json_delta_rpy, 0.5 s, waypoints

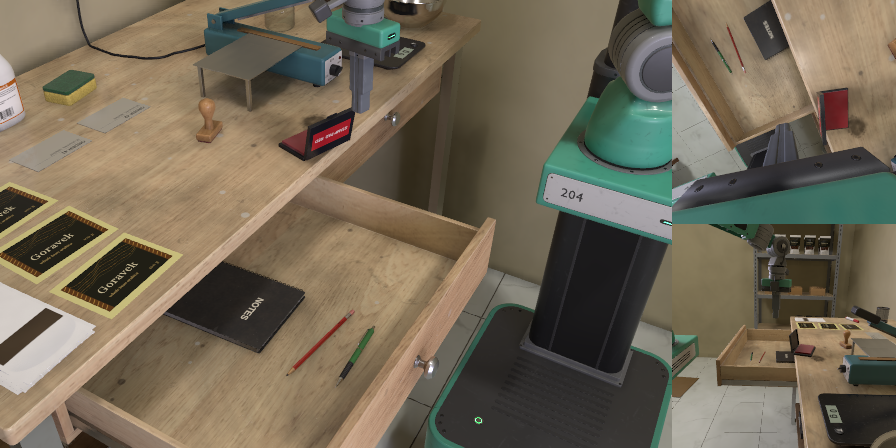R 269 -398 290, 1 1 -100, -19 -98 -1, 0. Camera 1198 92 829, -69 -40 -60, -50 86 1

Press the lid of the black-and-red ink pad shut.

{"arm": {"position": {"x": -24.8, "y": -34.7, "z": -15.7}, "rotation": {"roll": -0.8, "pitch": 0.4, "yaw": -1.7}}}
